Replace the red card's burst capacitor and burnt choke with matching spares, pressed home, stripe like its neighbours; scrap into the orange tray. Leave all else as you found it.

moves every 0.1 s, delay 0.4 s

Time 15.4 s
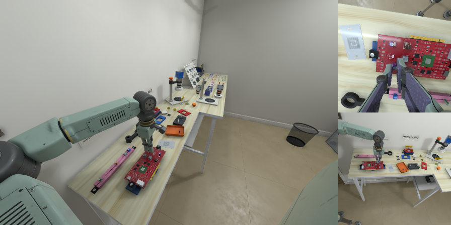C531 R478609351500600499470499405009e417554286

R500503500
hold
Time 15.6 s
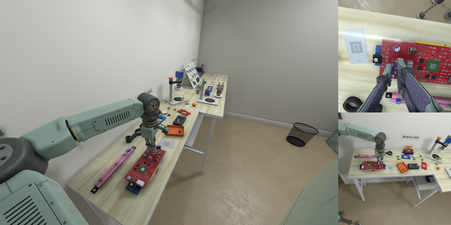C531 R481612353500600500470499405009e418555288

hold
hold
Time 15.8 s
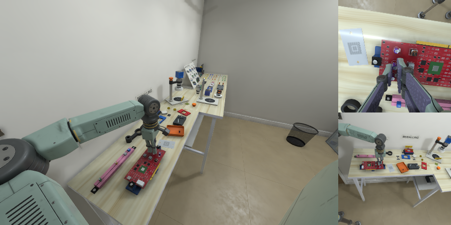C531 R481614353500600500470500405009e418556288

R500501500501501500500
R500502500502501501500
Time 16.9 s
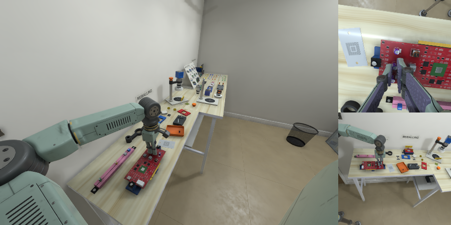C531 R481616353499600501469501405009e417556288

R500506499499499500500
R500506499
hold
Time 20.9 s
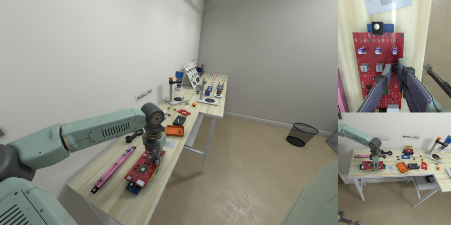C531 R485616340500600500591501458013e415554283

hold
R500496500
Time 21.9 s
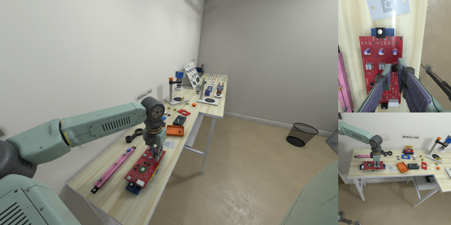C531 R486610343500600500591500458012e417551284

R518500547
R517501547
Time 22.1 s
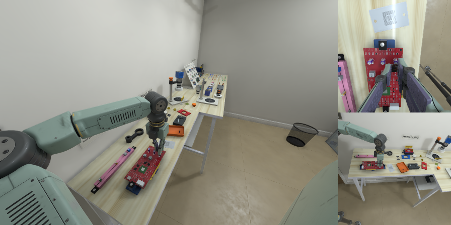C531 R489608351500600500591500458012e420551289

R517501548
R517502546
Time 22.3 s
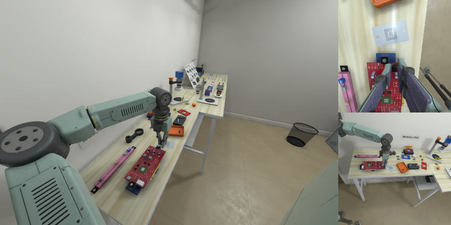C531 R493608361500600499591500458012e426551297

R517502545502501500500
R515505540
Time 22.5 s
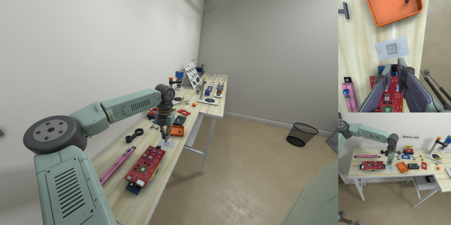C531 R497608371500600499591500458012e433552305

R512508535
R509511526501500500500
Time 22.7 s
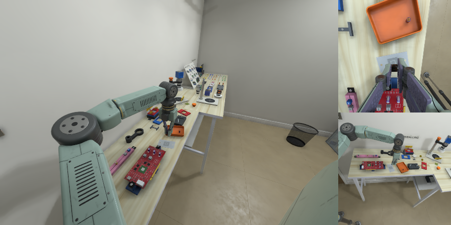C531 R501608382500600499591499458012e440553312

R506512518
R503511509
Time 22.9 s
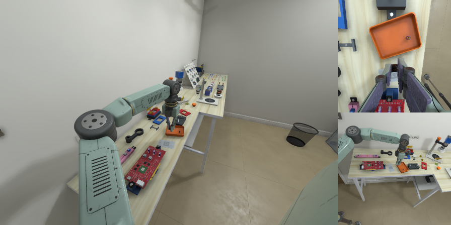C531 R504608391500600499590500457012e449555318

R501508503
hold
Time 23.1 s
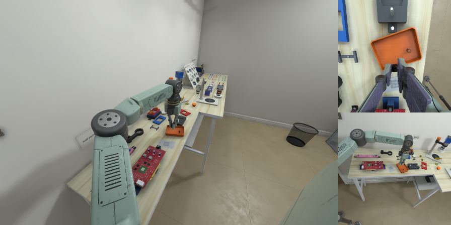C531 R507610398500600499590500457012e456557322

hold
hold
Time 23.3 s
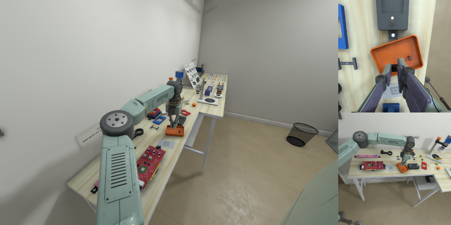C531 R508613401500600499590500457012e460559325

R500505500
R500511500
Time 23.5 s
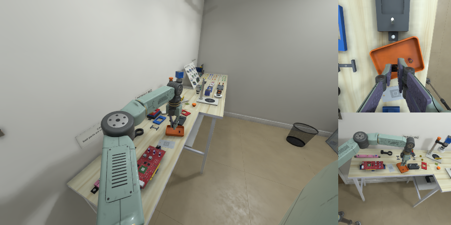C531 R508615401500600500590500457012e461560325

R500515500
R499515500
R499511500
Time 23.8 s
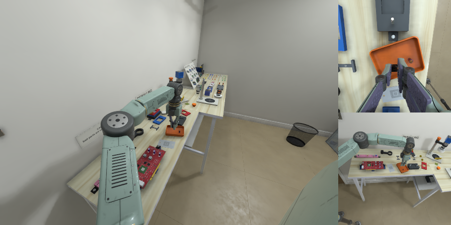C531 R508615401500600500590500457012e460560325

R500507500500500500510
R501503500500500500507
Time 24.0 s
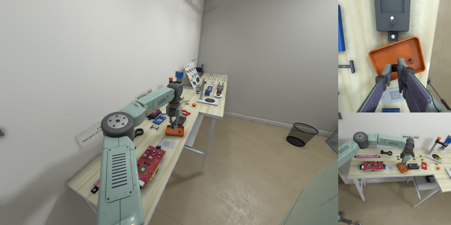C531 R508617401500600500590500457012e460561325

R501501500
hold
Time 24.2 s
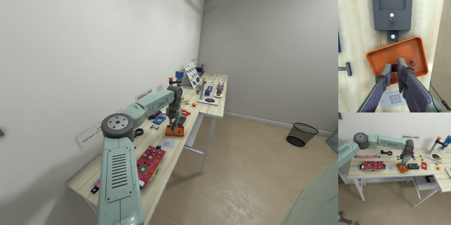C531 R508620401500600500590500457012e459563325

hold
hold
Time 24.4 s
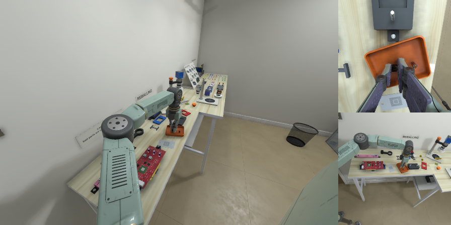C531 R508622401500600500590500457014e459564325

R500494500
R499488500
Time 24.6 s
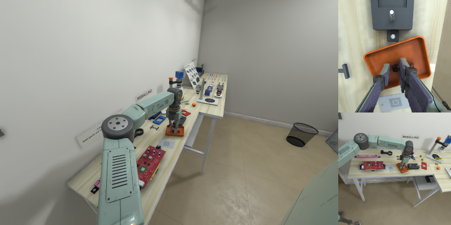C531 R508622401500600500590500457019e459564326

R496479498
R492474494
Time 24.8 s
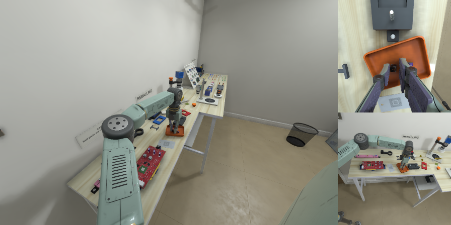C531 R508622401500600500590500457019e459564326

R481475485
R470481477
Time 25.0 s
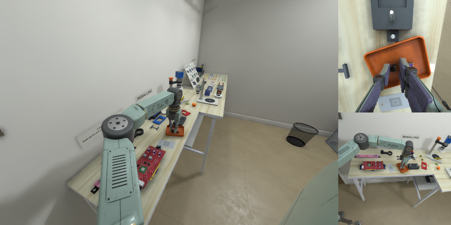C531 R508621401500600500590500457019e459563325

R462488472
R459494469
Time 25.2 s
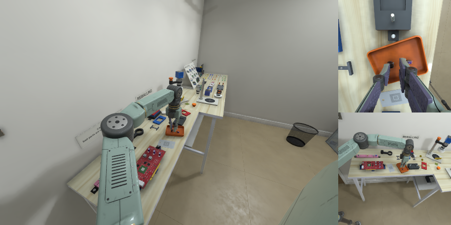C531 R508617401500600500590500457019e459561325

R459498468
R458500468
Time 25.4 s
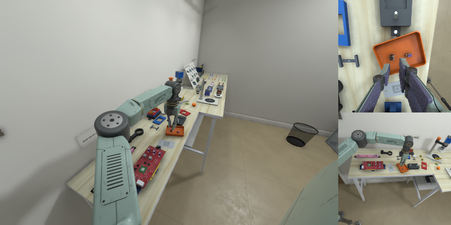C531 R504611398500600500590500457019e455558322

R459500469499501500500
R458500468
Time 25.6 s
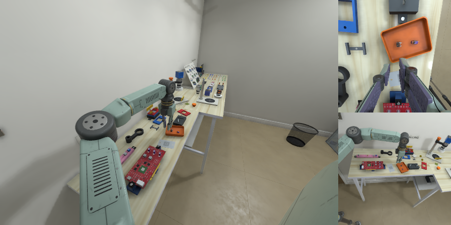C531 R496608392500600501590500457019e446555317

R458500468
R459501469
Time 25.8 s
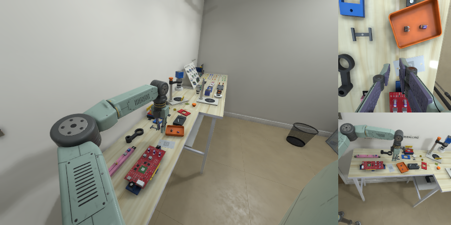C531 R487608385500600501590500457019e437554309

R459501469
R459502469
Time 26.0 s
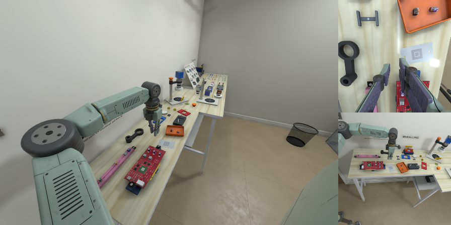C531 R478608378500600501590500457019e429554302

R463504472
R470508476
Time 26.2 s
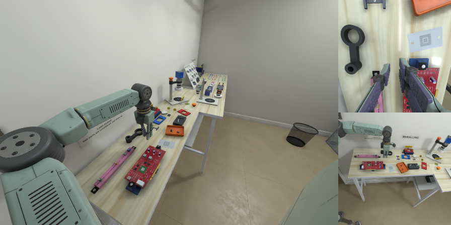C531 R468608371500600501590500456019e422553293

R476512482
R484513488
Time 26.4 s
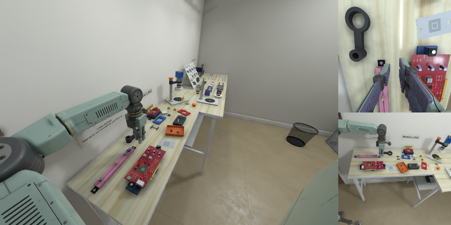C531 R459608364500600500590500456019e416553285

R492512494
R498509498
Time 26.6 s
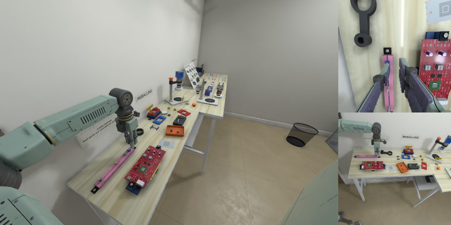C531 R451609358500600501590500456019e412554277

hold
hold
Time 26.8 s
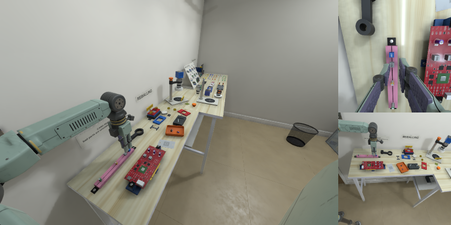C531 R445611354500600500590500456019e409556271

hold
R501503501
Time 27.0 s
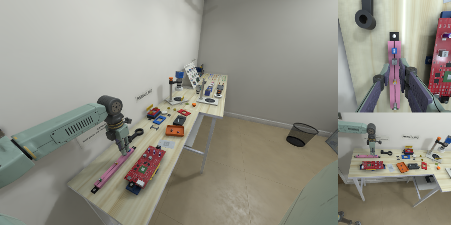C531 R443614352500600500590500456019e408557269

R501507502
R501510502
